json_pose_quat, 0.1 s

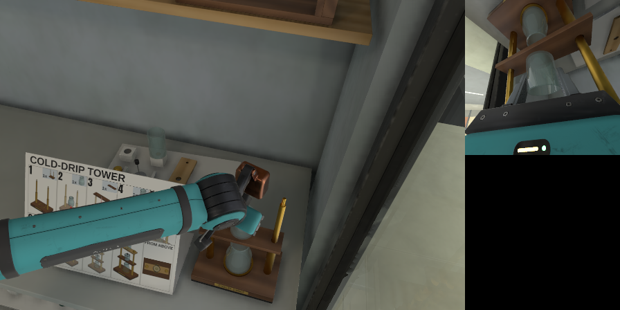R 594 -467 1004, 52 -12 -85, 23 97 0, 55. Camera 96 -566 1691, 70 19 -69, 31 -95 5
{"arm": {"position": [0.594, -0.467, 1.004], "rotation": [0.276, 0.111, 0.954, -0.030], "gripper": 0.055}}

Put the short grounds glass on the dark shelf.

{"arm": {"position": [0.595, -0.466, 0.996], "gripper": 0.047}}
